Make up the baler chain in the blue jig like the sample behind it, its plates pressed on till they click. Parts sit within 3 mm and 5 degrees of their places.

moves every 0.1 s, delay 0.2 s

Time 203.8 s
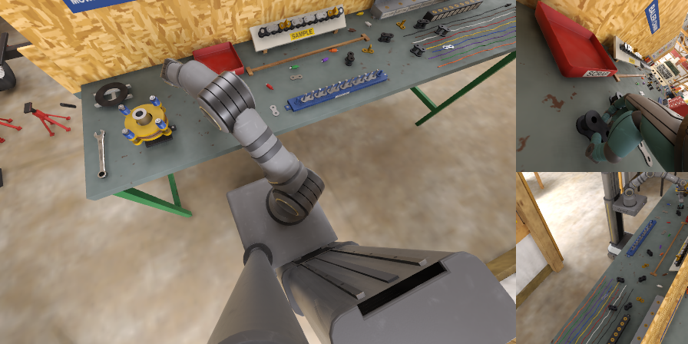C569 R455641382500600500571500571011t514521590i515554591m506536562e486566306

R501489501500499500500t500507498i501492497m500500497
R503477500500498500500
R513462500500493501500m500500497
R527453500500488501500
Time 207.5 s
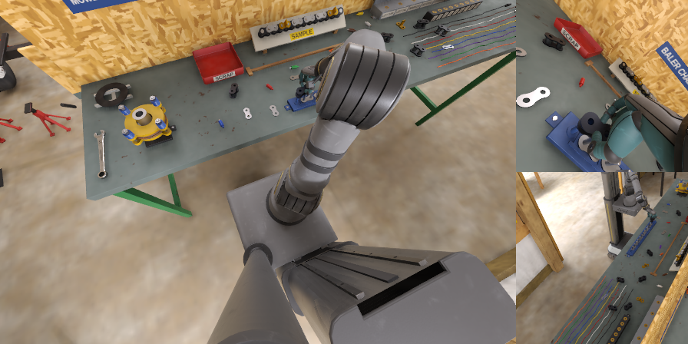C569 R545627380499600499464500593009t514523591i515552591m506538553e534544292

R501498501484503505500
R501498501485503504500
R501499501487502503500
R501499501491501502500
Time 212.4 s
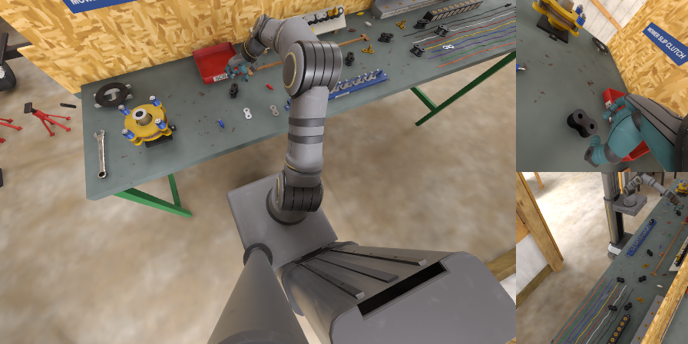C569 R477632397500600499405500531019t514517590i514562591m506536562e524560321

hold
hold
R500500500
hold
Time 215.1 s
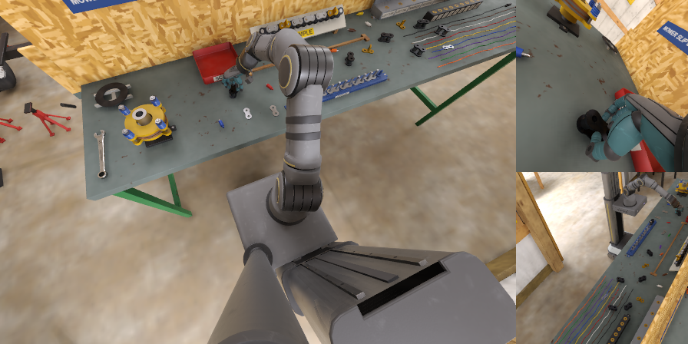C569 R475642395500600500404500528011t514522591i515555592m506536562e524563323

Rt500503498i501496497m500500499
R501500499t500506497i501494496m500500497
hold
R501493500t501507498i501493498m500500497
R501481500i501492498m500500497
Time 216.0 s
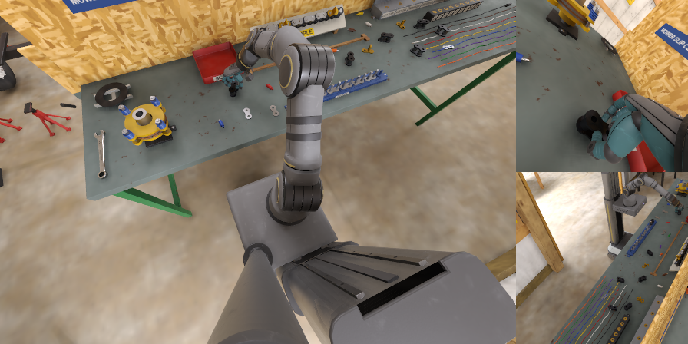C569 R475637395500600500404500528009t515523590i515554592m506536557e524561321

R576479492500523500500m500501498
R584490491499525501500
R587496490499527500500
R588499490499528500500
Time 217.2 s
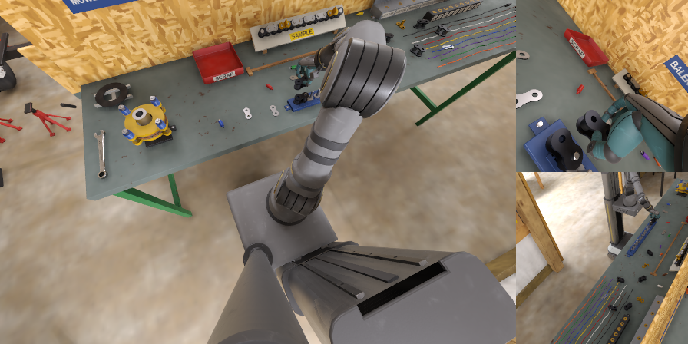C569 R549625388500600500452500588009t515523590i515554592m506537553e538547299

R516507498
hold
R502502500
hold
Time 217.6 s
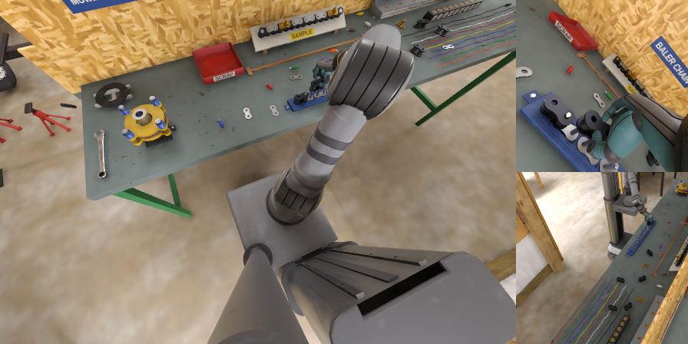C569 R559626386499600500459500591009t515523590i515554592m506537553e540548300

hold
hold
hold
hold
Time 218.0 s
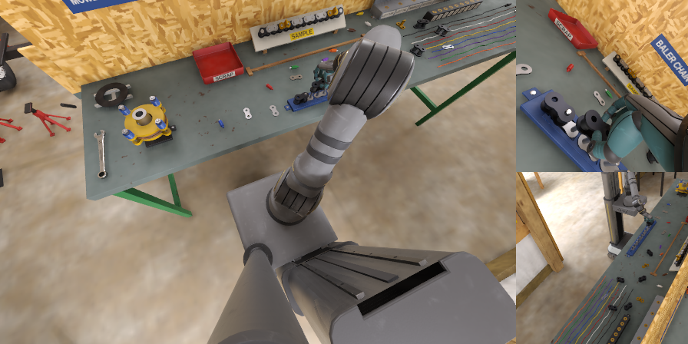C569 R560627386500600500460500592009t515523590i515554592m506537553e541548300

R499500501
hold
hold
R499501501502501502500
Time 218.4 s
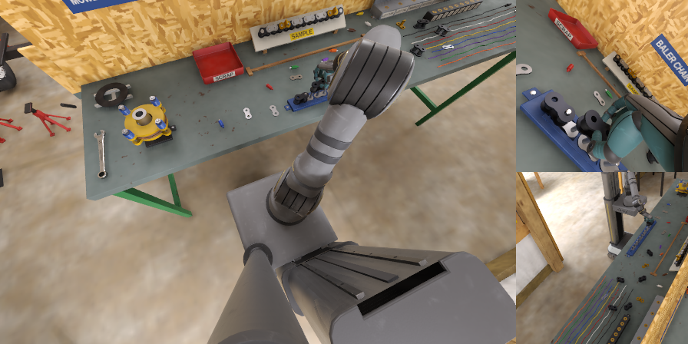C569 R560627386500600500460500592009t515523590i515554592m506537553e541548300

R499502500503502504500
R499504500
R499505500
R500507500t500506498i502492496m500501499
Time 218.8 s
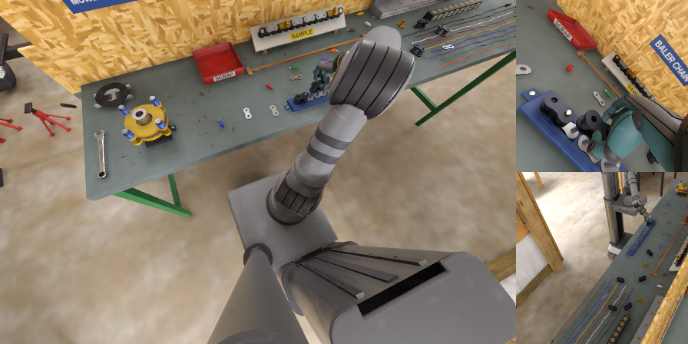C569 R560627387498600501460498592009t515523590i515554592m506537553e541548300

R500509500
R500510500
R500511501
R500513501
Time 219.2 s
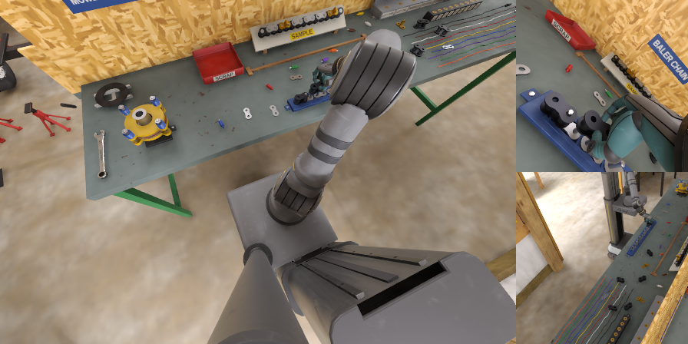C569 R560629386496600502461497592010t515523591i515553592m506538553e542549301

R499516501
R499515500
R499512500
hold
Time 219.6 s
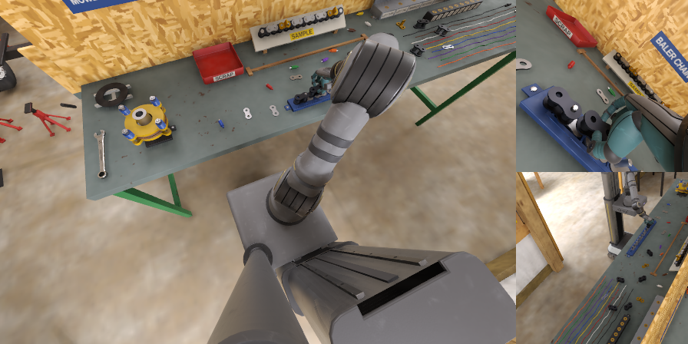C569 R560634387496600502461497592010t515523591i516553592m506538553e543550302

hold
R500501501
hold
hold
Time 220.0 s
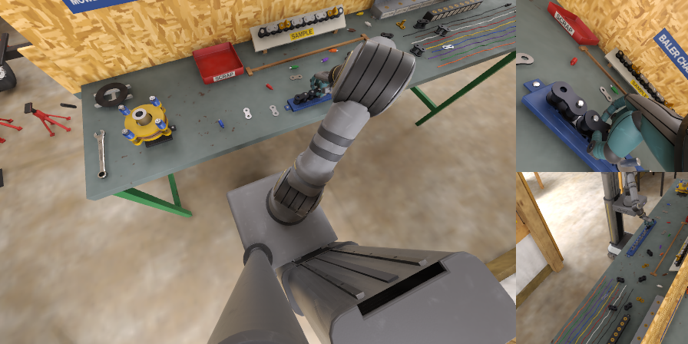C569 R559637386496600502461497592010t514523591i516553592m506538553e544550303

hold
Rt500503499i500496498
Rt499500500i500499500
R500499500500499500500t500499500i500501500
R500496500t500498500i500501500
R500486500t500497500i500502500
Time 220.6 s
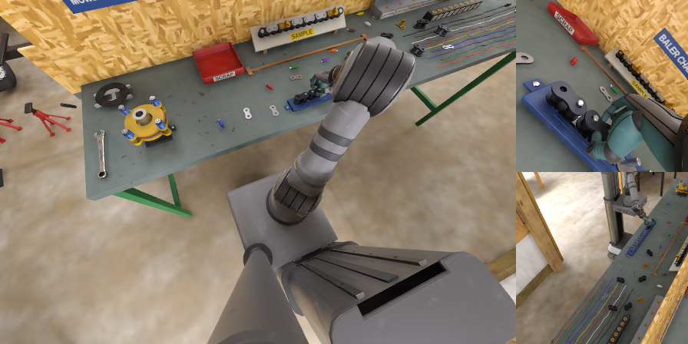C569 R560637387496600502461497592011t514523591i515554592m506538553e544550303

R500475501499500498500t500497500i500502499
R499469500498500497500t499495499i499507499m500499504
R499469501498500497500t499497499i499506499m500498506
R499478500498500498500i499504500m500498506
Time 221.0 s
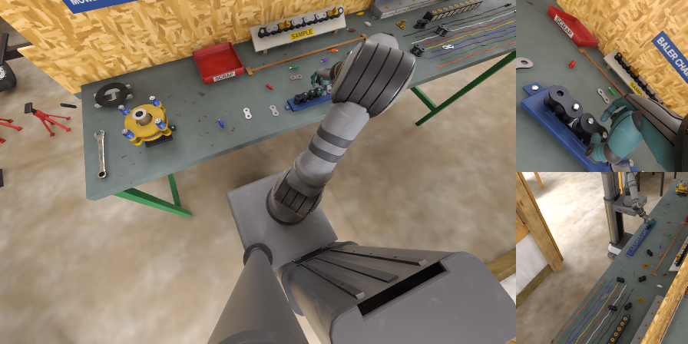C569 R560631387498600502460498592016t514519591i515558592m506538553e542549301

Rm500500505
Rm500500504
hold
hold
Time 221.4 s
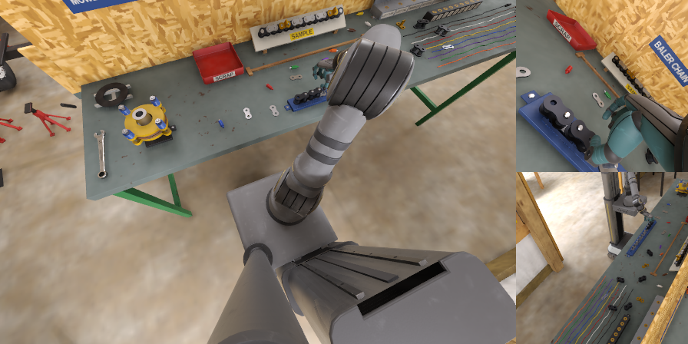C569 R559625387499600500460500592019t513517590i514562592m506536560e540548300

hold
B500497500
B501492500
B501485500
B501479500
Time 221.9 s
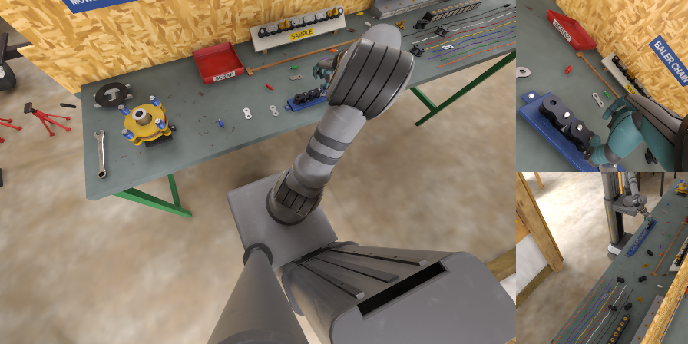C569 R560625387500600500460500592019t513517590i514562592m506536562e540548300

Rm500500501 B502473500
B502467500
B503461500
B503456500
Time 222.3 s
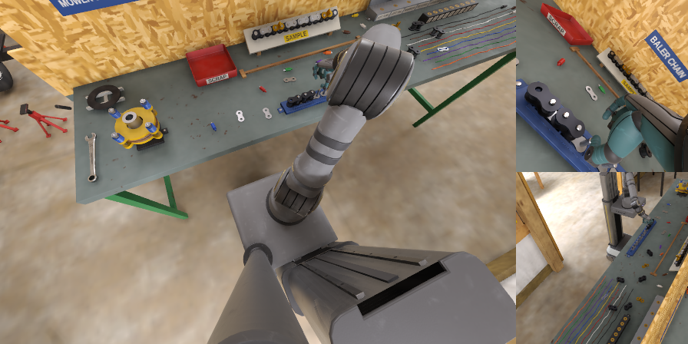C568 R559626393500600500461500592019t513517590i514562592m506536562e539549306

B503451500
B503446500
B504442500
B504438500
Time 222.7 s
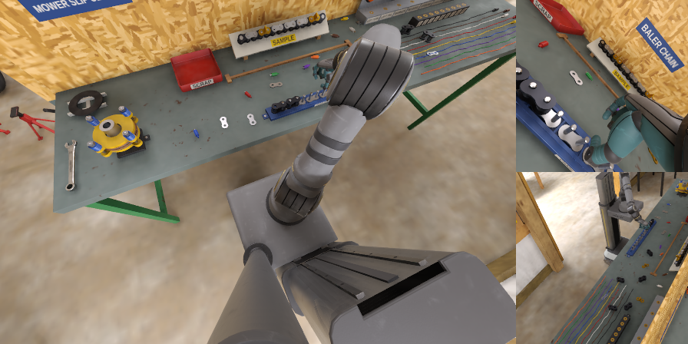C569 R561624390500600500461500592019t513517590i514562592m506536563e539547303

B504435500
B504431500
B505429500
R501500501 B505426500
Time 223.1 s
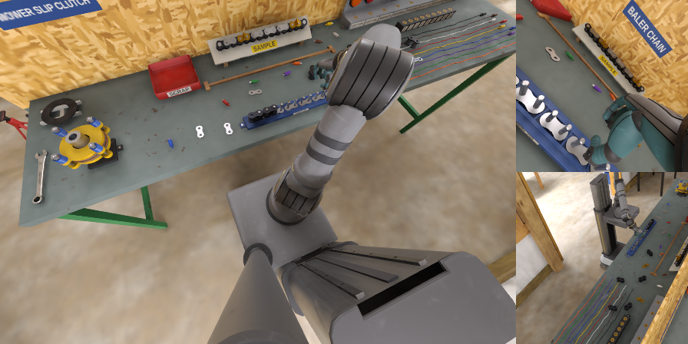C569 R563624394500600500462500593019t513517590i514562592m506536563e538546306

B505425500
B505424500
B505423500
B505423500
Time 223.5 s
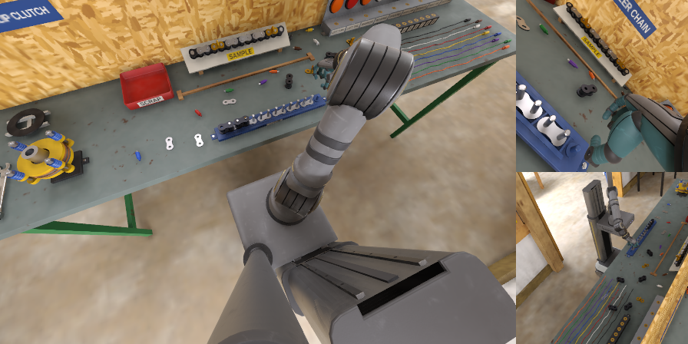C569 R565624395500600500460500592019t513517590i514562592m506536563e545547308

B505424500
B505425500
B505426500
B505428499
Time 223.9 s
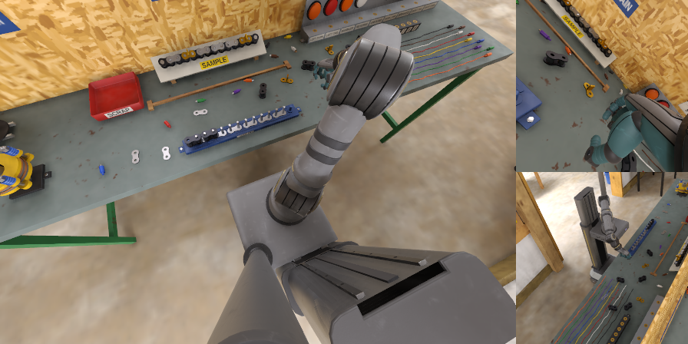C568 R561623392500600500460500592019t513517590i514562592m506536563e539546304

B505430499
B504433500
B504437501
B504441500
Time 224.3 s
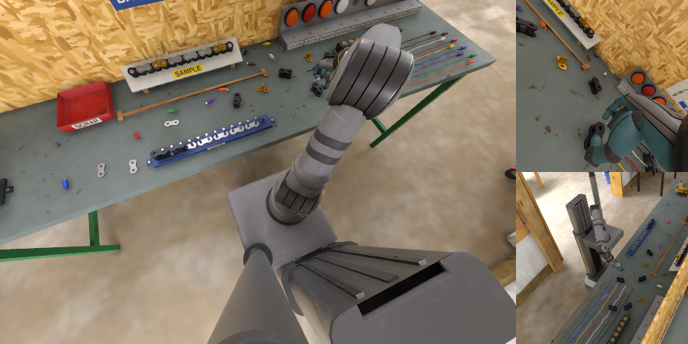C569 R565619389500600500461500592019t513517590i514562592m506536563e542542301

B504445500
B503450500
B503455500
B503460500
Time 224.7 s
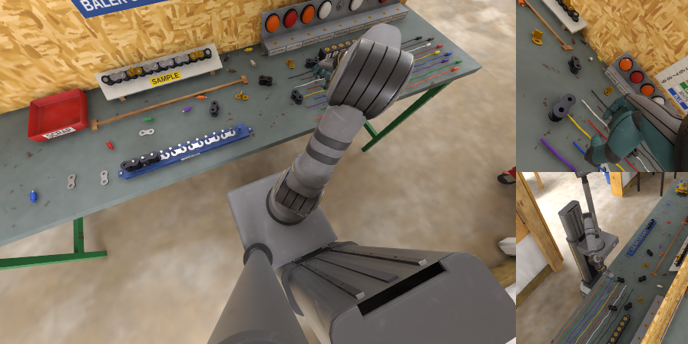C569 R566624392499600500461500592019t513517590i514562592m506536563e546547305

B502465500
B502471500
B501477500
B501483500
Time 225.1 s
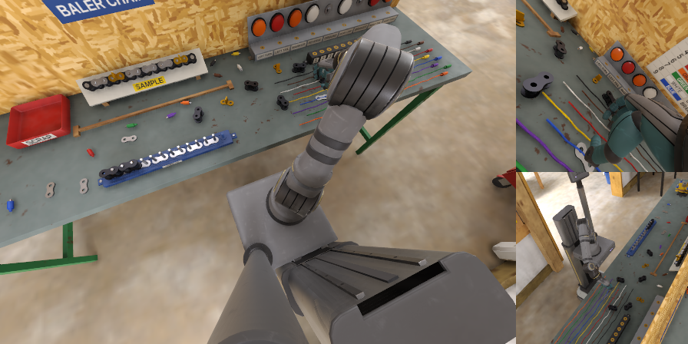C569 R559625391499600500462500592019t513517590i514562592m506536563e537548304

B501489500
hold
hold
hold
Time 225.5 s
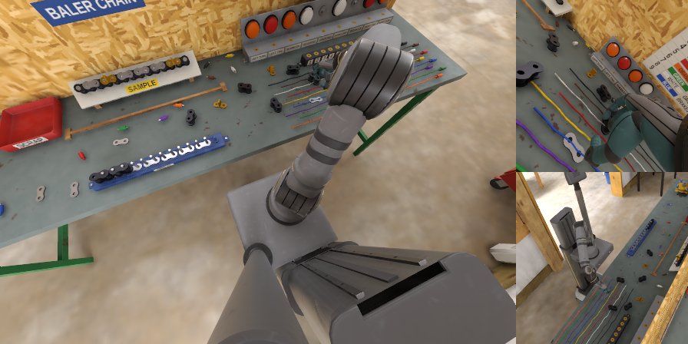C569 R561621396499600500460500592019t513517590i514562592m506536563e541544309

hold
hold
R497504508500502500500
R493508517500504500500
R487509534500508500500
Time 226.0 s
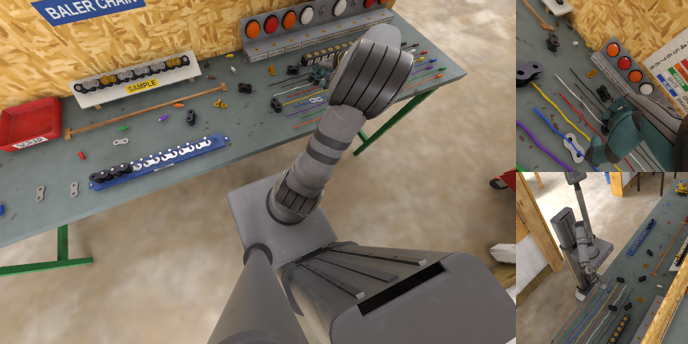C569 R561621396500600500460500592019t513517590i514562592m506536563e541544309

R481508549500513500500
R476505561500517500500
R473503567500520500500
R473503567500520500500
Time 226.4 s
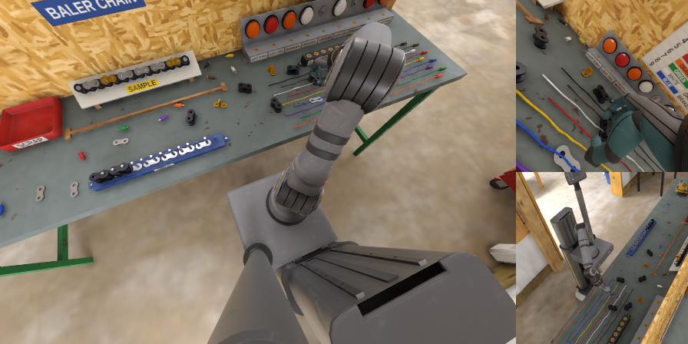C569 R558624404499600500467500594019t513517590i514562592m506536563e541547314

R475505563501518500500
R478510552501515499500
R483514540501511499500
R489515525501507499500
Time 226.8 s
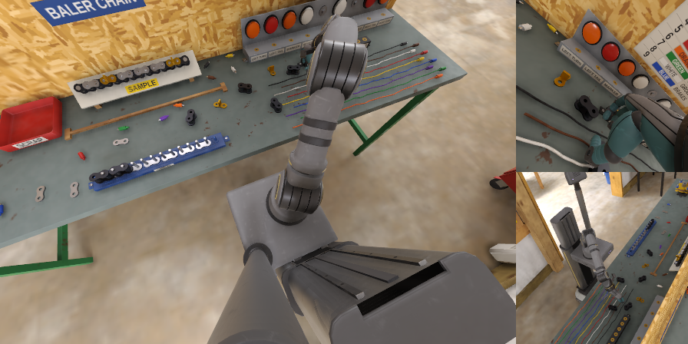C569 R550625425499600499488501599019t513517590i514562592m506536563e536555328

R494514514501504500500
R498510506
hold
R500502500
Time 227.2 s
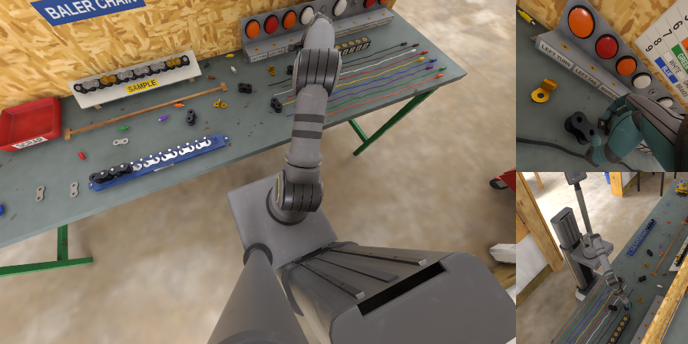C569 R545630435500600499498501600019t513517590i514562592m506536563e532563335

hold
hold
hold
hold
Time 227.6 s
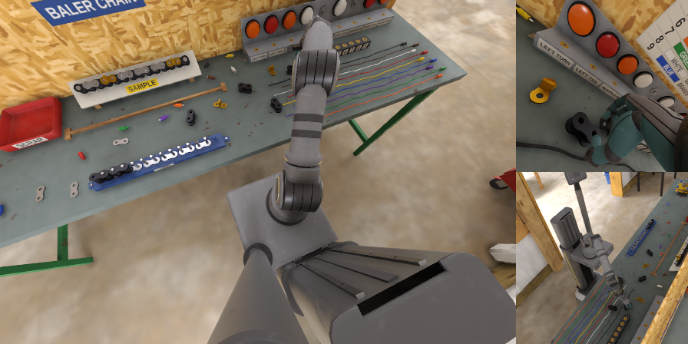C569 R545631436499600500498500600019t513517590i514562592m506536563e532563336

hold
R501499500
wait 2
R497504500
R493509500
R492515500
R494517500500500499500
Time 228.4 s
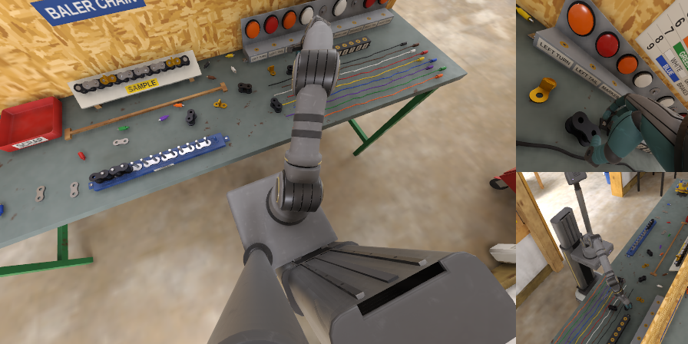C569 R545631436499600500498500600019t513517590i514562592m506536563e532563336

R497515500
R499511500
hold
R500503500
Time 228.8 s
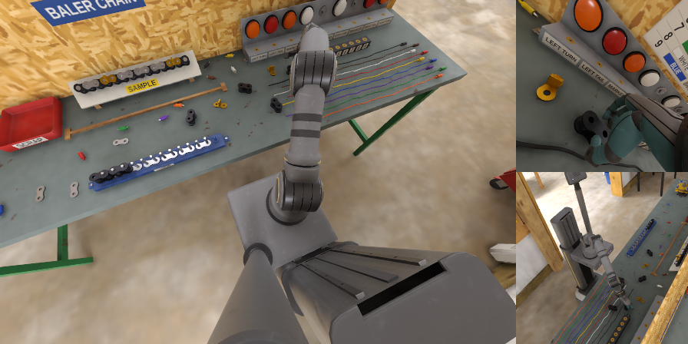C569 R543636436500600500498500600019t513517590i514562592m506536563e531564337

hold
R500500500
hold
hold
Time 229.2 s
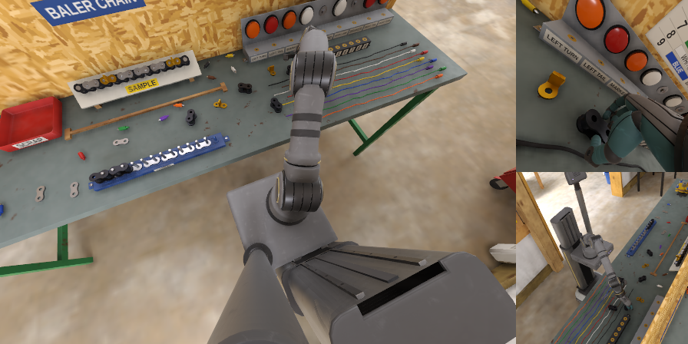C569 R543638436500600500498500600019t513517590i514562592m506536563e531565337

Rt501505500i500495500
hold
Ri501495500
Ri500495500
Rt500501500i500495500
Rt500497500i501495500
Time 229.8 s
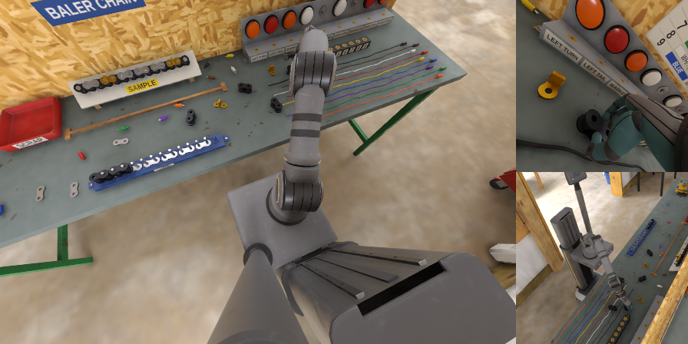C569 R543638436500600500498500600012t514521590i514557592m506536563e531565337

Rt500499500i501498499
Rt500504499i501497498m500500498
Rt501508498i501495497m500500497
hold
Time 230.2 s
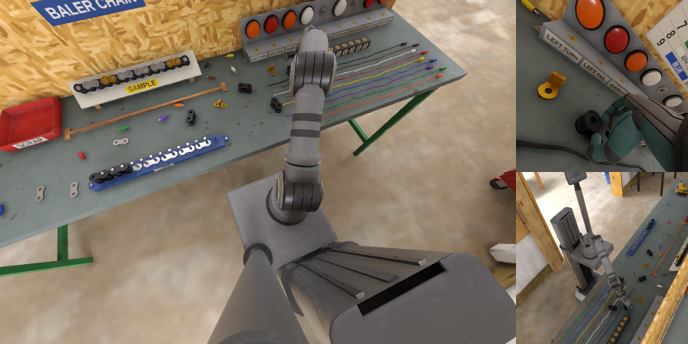C569 R543638436500600500498500600012t514520590i515553592m506536563e531565337

R500494500t501508497i501493497m500500497
R500483500i501492497m500500497
R495469496
R487457489500499500500m500500497
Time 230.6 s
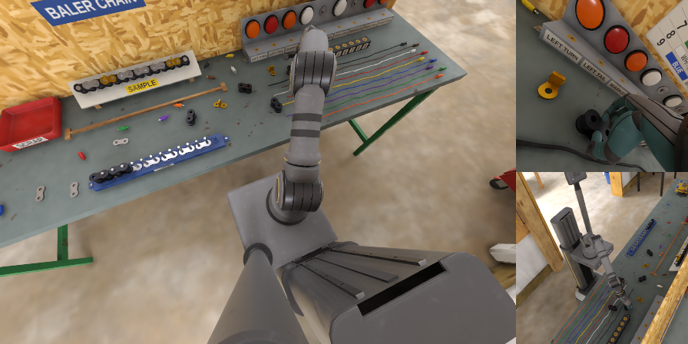C569 R543637435500600500498500600009t515523590i515553591m506536559e531565337

R473456478500498500500
R458464465500497500500
R446476455500496500500t500506498m500500498
R439488449499495500500
